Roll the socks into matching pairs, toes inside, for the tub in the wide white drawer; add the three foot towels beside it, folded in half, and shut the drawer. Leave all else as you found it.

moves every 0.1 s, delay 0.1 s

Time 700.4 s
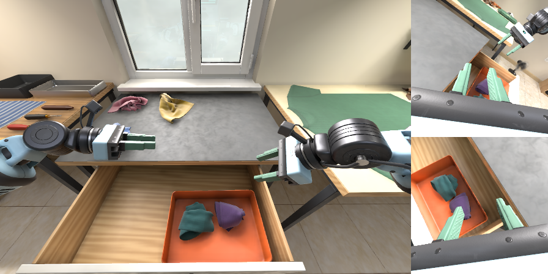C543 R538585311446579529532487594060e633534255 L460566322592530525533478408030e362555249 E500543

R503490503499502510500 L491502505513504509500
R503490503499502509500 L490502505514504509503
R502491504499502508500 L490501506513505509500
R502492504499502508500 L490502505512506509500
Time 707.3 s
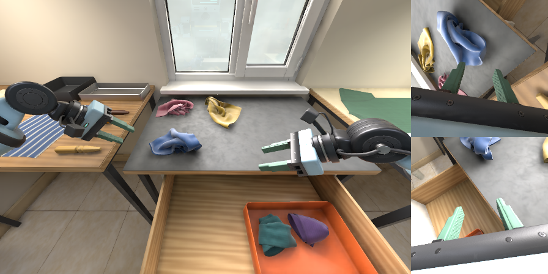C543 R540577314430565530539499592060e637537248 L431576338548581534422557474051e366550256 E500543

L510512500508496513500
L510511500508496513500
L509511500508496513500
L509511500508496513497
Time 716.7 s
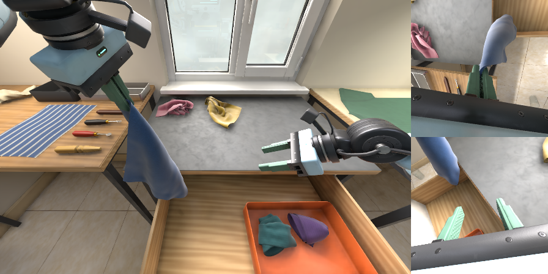C543 R540577314430565530539499592060e637537248 L457533315499595531471529409002e390511276 E500543

B487479499
B483474499
B482472499
B483474498
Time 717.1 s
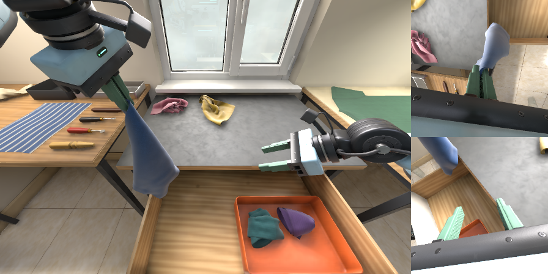C543 R540577314430565530539499592060e636537249 L457533315499595531471529409002e388511277 E500543

B487479499
B492487499
hold
hold
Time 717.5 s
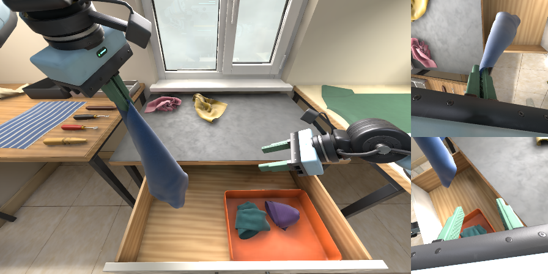C543 R540577314430565530539499592060e637537248 L456533315499595531471529409002e389511277 E500543

B500500500
hold
hold
hold
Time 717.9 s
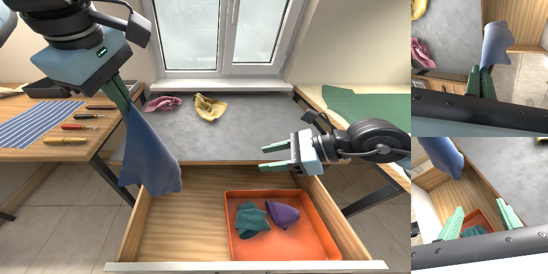C543 R540577314430565530539499592060e637537248 L456533315499595531471529409002e389511277 E500543

hold
hold
hold
hold
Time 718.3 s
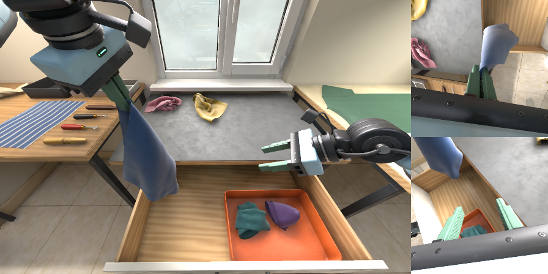C543 R540577314430565530539499592060e637537248 L457533315499595531471529409002e390511277 E500543

hold
hold
hold
hold
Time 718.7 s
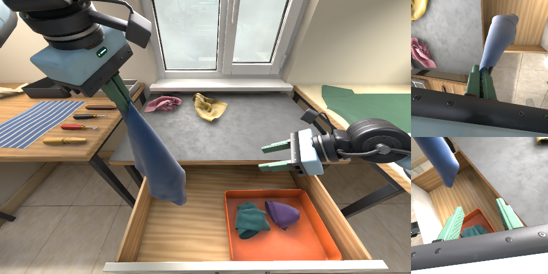C543 R540577314430565530539499592060e637537248 L457533315499595531471529409002e390511276 E500543

hold
hold
hold
hold
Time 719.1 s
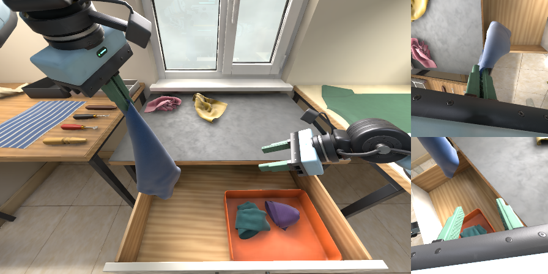C543 R540577314430565530539499592060e637537248 L457533315499595531471529409002e390511276 E500543

hold
hold
hold
hold
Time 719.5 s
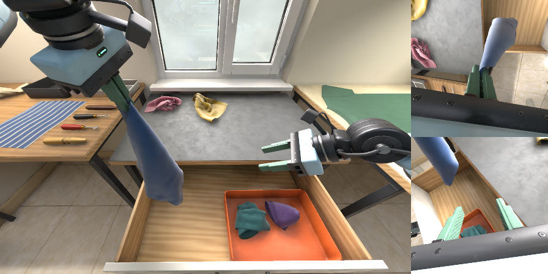C543 R540577314430565530539499592060e637537248 L457533315499595531471529409002e390511276 E500543

hold
hold
hold
hold
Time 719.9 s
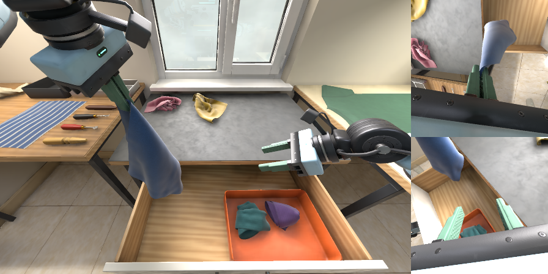C543 R540577314430565530539499592060e637537248 L457533315499595531471529409002e390511276 E500543

hold
hold
hold
hold
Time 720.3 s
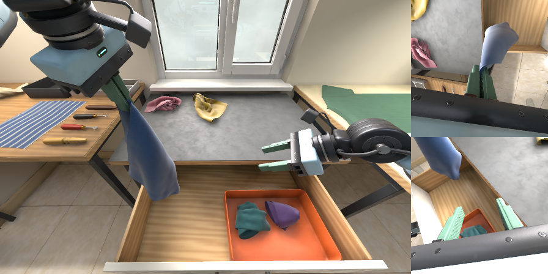C543 R540577314430565530539499592060e637537248 L457533315499595531471529409002e390511276 E500543

hold
hold
hold
hold
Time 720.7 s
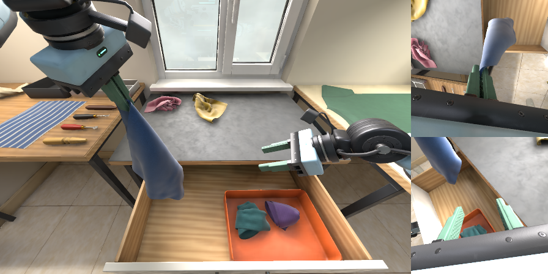C543 R540577314430565530539499592060e637537248 L457533315499595531471529409002e390511276 E500543

hold
hold
hold
hold
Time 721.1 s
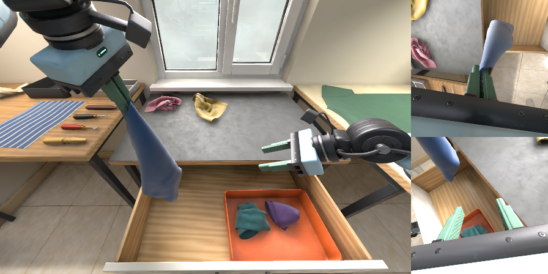C543 R540577314430565530539499592060e637537248 L457533315499595531471529409002e390511276 E500543

hold
hold
hold
hold
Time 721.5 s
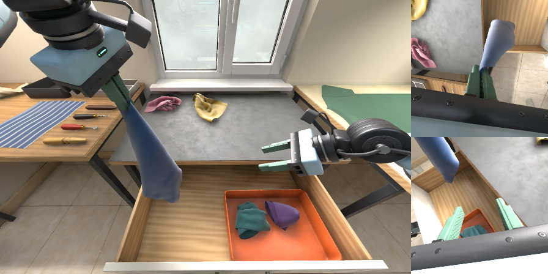C543 R540577314430565530539499592060e637537248 L457533315499595531471529409002e390511276 E500543

hold
hold
hold
hold
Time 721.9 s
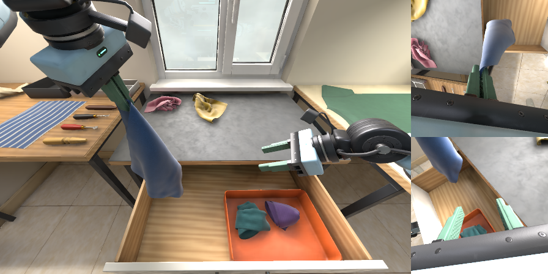C543 R540577314430565530539499592060e637537248 L457533315499595531471529409002e390511276 E500543

hold
hold
hold
hold
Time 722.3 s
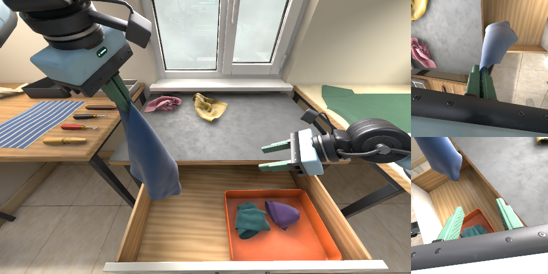C543 R540577314430565530539499592060e637537248 L457533315499595531471529409002e390511276 E500543

hold
hold
hold
hold
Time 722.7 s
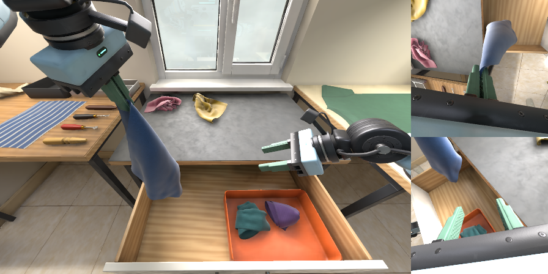C543 R540577314430565530539499592060e637537248 L457533315499595531471529409002e390511276 E500543

hold
hold
hold
hold
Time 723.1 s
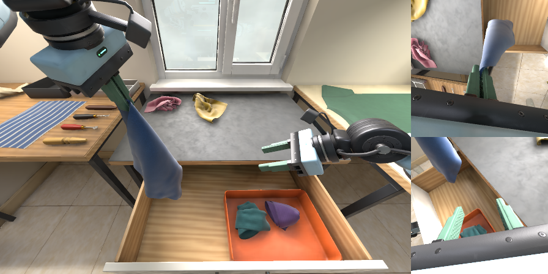C543 R540577314430565530539499592060e637537248 L457533315499595531471529409002e390511276 E500543

hold
hold
hold
hold
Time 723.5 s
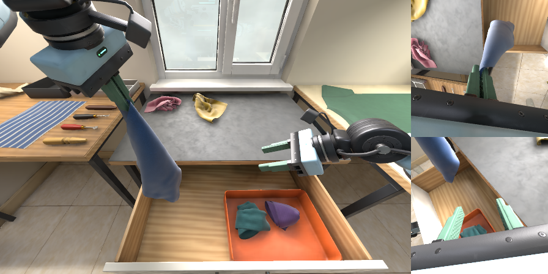C543 R540577314430565530539499592060e637537248 L457533315499595531471529409002e390511276 E500543

hold
hold
hold
hold
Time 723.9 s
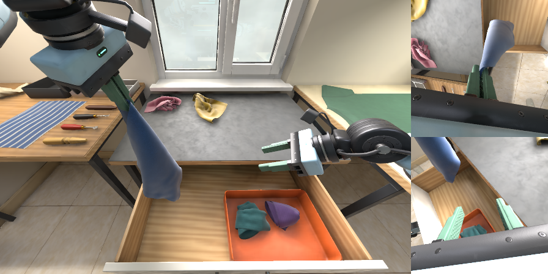C543 R540577314430565530539499592060e637537248 L457533315499595531471529409002e390511276 E500543

hold
hold
hold
hold
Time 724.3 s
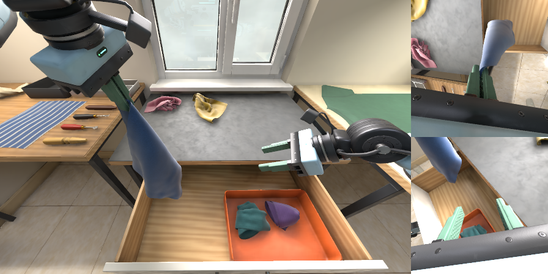C543 R540577314430565530539499592060e637537248 L457533315499595531471529409002e390511276 E500543

hold
hold
hold
hold
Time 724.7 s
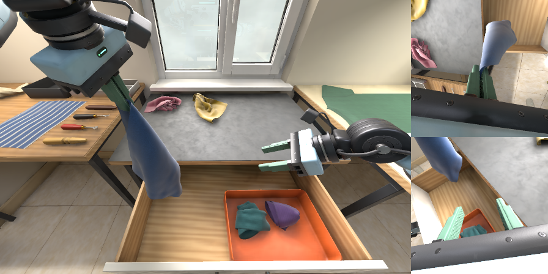C543 R540577314430565530539499592060e637537248 L457533315499595531471529409002e390511276 E500543

hold
hold
hold
hold
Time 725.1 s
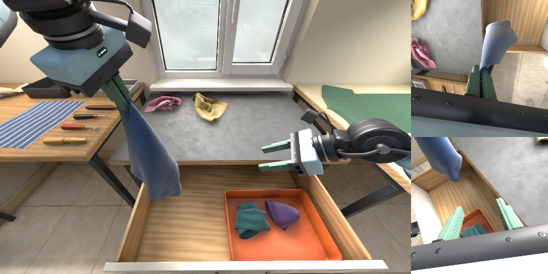C543 R540577314430565530539499592060e637537248 L457533315499595531471529409002e390511276 E500543

hold
hold
hold
hold
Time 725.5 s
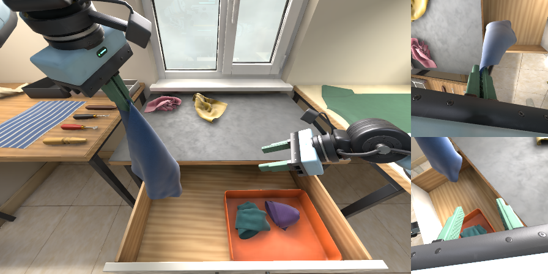C543 R540577314430565530539499592060e637537248 L457533315499595531471529409002e390511276 E500543

hold
hold
hold
hold
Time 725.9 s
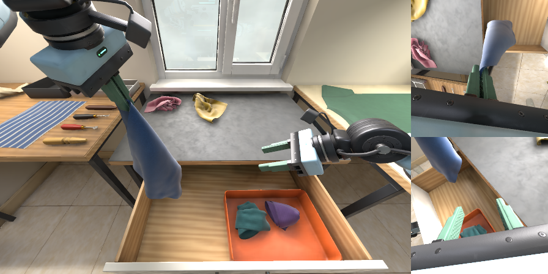C543 R540577314430565530539499592060e637537248 L457533315499595531471529409002e390511276 E500543

hold
hold
hold
hold
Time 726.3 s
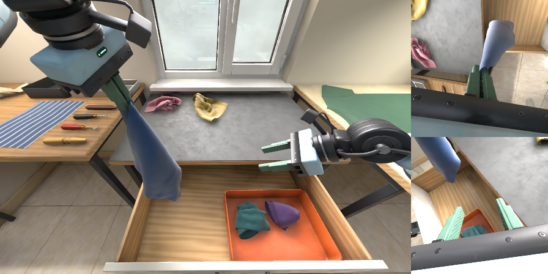C543 R540577314430565530539499592060e637537248 L457533315499595531471529409002e390511276 E500543

hold
hold
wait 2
R499500500
R494498499501499502500 L500499502502501502500
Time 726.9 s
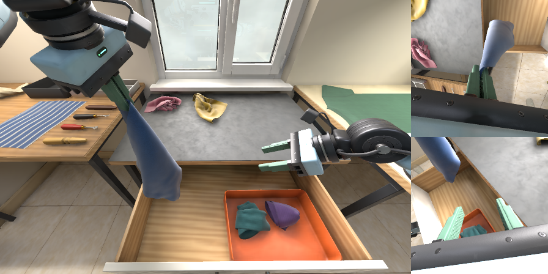C543 R540577314430565530539499592060e637537248 L457533315499595531471529409002e390511276 E500543

R488495498501498505500 L501497504504502504500
R478491497502496508500 L502495507506504506500
R470488496504495510500 L502494509508505508500
R467486496504495512500 L502493510509506510500
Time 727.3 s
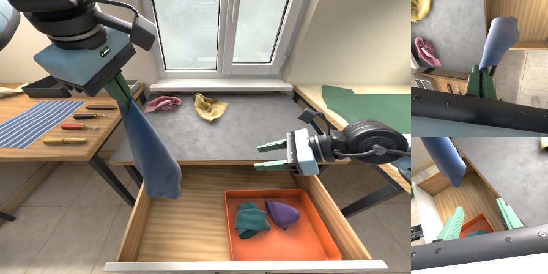C543 R534575313425560528536500593060e636538250 L457532317495593536466532412002e391510277 E500543

R467485495503495513503 L503492511510507511500
R469484495503496513500 L503492512511508511500
R470483495504497513500e492504513 L503491512511508511500
R470483496503498513500 L503491511511508511500
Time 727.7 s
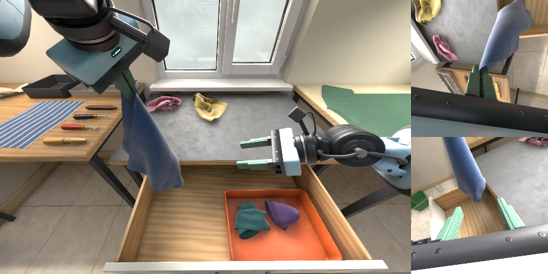C543 R518568311412541525528501596063e632541257 L458528322484584552450539422002e396505278 E500543

R470482496503499514500 L503492512511507511500
R472482497503501514500 L503492512511507511500
R473483497502502514500 L504491511510508511500
R475484497502502513500e484467520 L504491510509507510500
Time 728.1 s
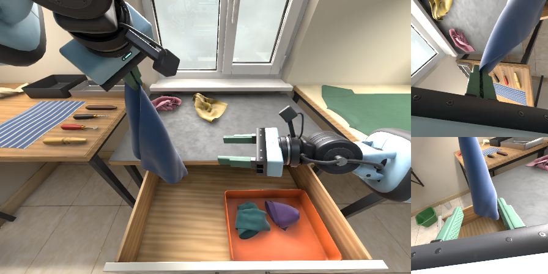C543 R507561309406523526527503596063e628542263 L459525327478573565438541433002e398504278 E500543

R480487499502503511500e481466519 L503493509509506509500
R483489503501505509503 L503493509509507509500
R482490504500507510500 L504492510510507510500
R482491505500509510500 L504491511510507511500
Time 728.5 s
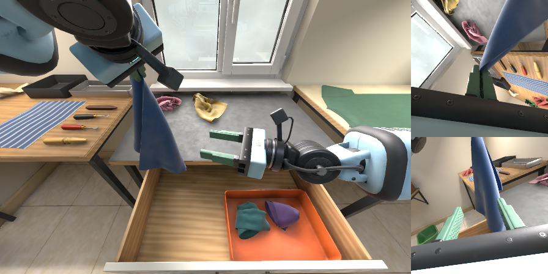C543 R496554309405504532532506595063e618528273 L461522332475557578424538447002e400502278 E500543

R484495506500511508500 L505491511511508511500
R487499507500512506500 L505491511511508511500e500495497
R489503507499513504500 L505490511511508511500
R492507507499514502500e474496517 L505490510510508511500
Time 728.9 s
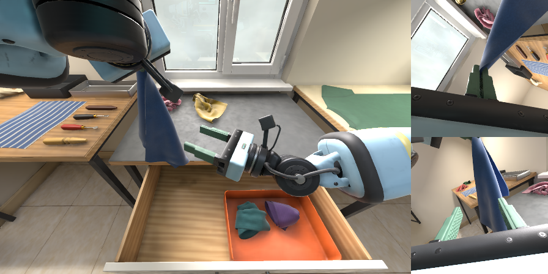C543 R490553311411495545544510589066e610525279 L463518336475542587414533460002e401500278 E500543

R495511507499514500500e475497515 L505491510510508511500
R497513506498513498500e476499513 L505491510511507511500e497507503
R499515504498513496500e477500511 L506490510511507511500e497513506
R501516503499513495503e478501510 L506491510510508511500e494513504
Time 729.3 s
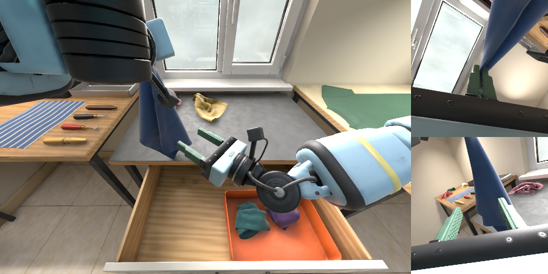C543 R488557314422495562561512578066e599524286 L465514341480523595406523474002e400501278 E500543

R502517502499512494500 L506490510511508511500e494510502
R504517501499511492500 L506491509511507510500e495509502
R506517500499511491500 L506492508509507510500e494513503
R505515499499510492500 L505494507508506509500e494514503
